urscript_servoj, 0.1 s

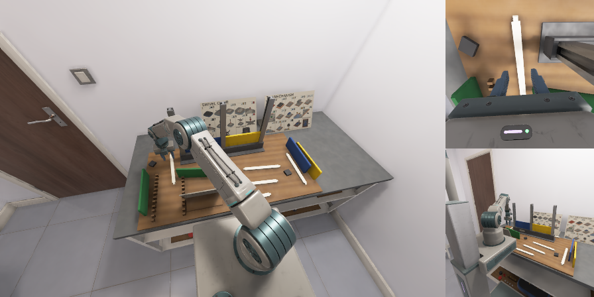R joints -26 68 13 60 -15 54 35, 625 356 107, 0 0 -100, 8 -100 0, 44. Torso joints 606. Base. Head -11 49. Camera 0 135 854, 64 -13 -76, -20 -98 0
servoj([-0.4543, 1.1826, 0.2256, 1.0396, -0.2558, 0.9465, 0.6084])
rq_move(154)
set_torso([0.606])
set_base([0.000, 0.000, 0.0000])
set_head([-0.1992, 0.8588])

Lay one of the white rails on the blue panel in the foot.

servoj([-0.4535, 1.1935, 0.2242, 1.0359, -0.2567, 0.9375, 0.6057])
set_head([-0.1967, 0.8589])
